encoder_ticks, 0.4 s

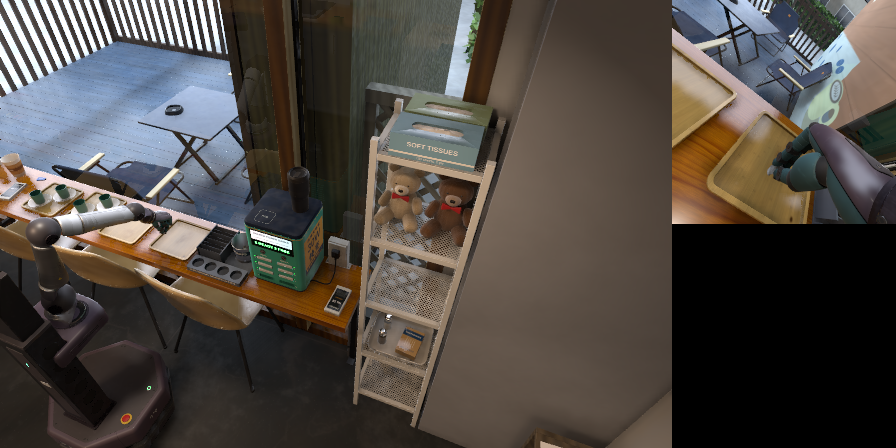R joints 57 15 43 105 2 29 -20, 535 -116 107, 0 0 -100, 100 0 0, 0, tips 14 38 126, 23 50 126, 6 50 126, -10 40 58, -21 41 52. Torso joints 469. Base. Camera -501 -1362 1474, 68 26 -68, 36 -93 0
2700,2217,2540,3238,2071,2379,1823,0,14,38,126,23,50,126,6,50,126,-10,40,58,-21,41,52,469,0,0,2048

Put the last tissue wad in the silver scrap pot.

2700,2218,2537,3232,2069,2383,1823,0,16,54,121,22,44,124,5,43,123,-10,43,56,-21,42,51,469,0,0,2048
